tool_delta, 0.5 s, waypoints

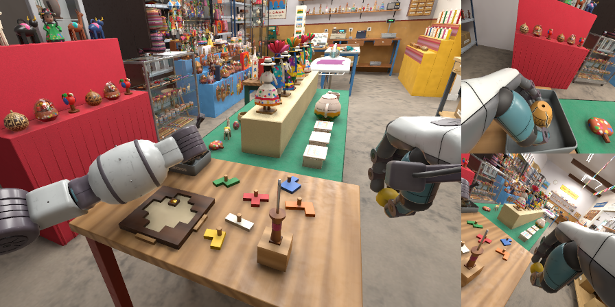R 221 222 285, 8 94 34, 19 -35 92, 19, tips 20 38 153, 33 76 154, 10 77 154. L -182 425 810, 23 70 68, 95 -1 -31, 53, tips 22 -19 153, 34 -91 155, 9 -92 155. Base. Camera 470, -2 46 89, 100 4 0

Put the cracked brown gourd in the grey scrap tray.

R500500500500500500485t501516495i499494498m500491496 L500500500500500500518t500507500i500488500m500490500 B500500500
